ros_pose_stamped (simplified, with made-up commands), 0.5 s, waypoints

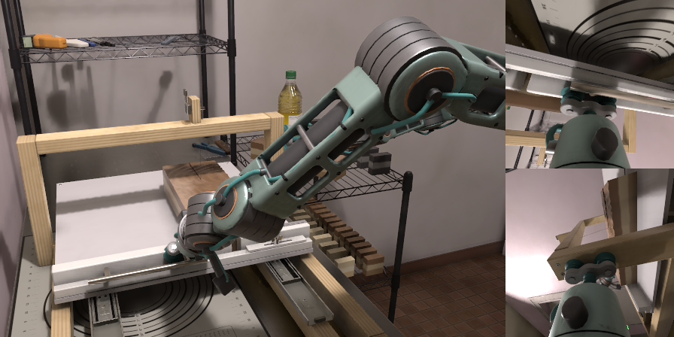R 605 175 202, 62 78 0, 0 0 -100, 0. L 604 531 100, 63 -42 -65, 58 81 4, 40. Camera 119 1100 537, 48 -80 -36, -86 -52 0
right_pose: {position: {x: 0.6051, y: 0.1748, z: 0.2015}, orientation: {x: -0.669, y: 0.232, z: -0.234, w: 0.667}}
right_gripper: {position: 0.0000}
left_pose: {position: {x: 0.6041, y: 0.5309, z: 0.0997}, orientation: {x: 0.286, y: 0.863, z: -0.109, w: 0.402}}
left_gripper: {position: 0.0400}

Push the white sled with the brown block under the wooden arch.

right_pose: {position: {x: 0.6057, y: 0.1753, z: 0.2020}, orientation: {x: -0.670, y: 0.230, z: -0.234, w: 0.666}}
left_pose: {position: {x: 0.6449, y: 0.4996, z: 0.0950}, orientation: {x: 0.285, y: 0.861, z: -0.111, w: 0.405}}
